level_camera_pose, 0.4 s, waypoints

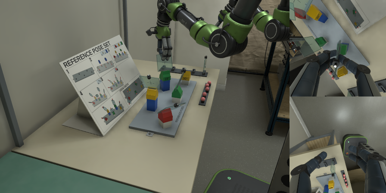R 465 369 1448, -2 99 -10, 87 -3 -48, 54, tips 0 -36 145, 12 35 146, -12 35 146. L 90 377 1103, 7 93 -36, -40 36 84, 0, tips 0 7 144, 12 -8 146, -12 -8 146. Base. Camera 550, 0 47 88, 100 0 0
R616592612498599490587497452054t500500500i500500500m500500500 L522594526507593464460536584000t500500500i500500500m500500500 B500500500

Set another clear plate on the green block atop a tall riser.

R616592612498599490587497452055i500501500m500501500 L522594526507593464460536584007t500505500i500495500m500495500
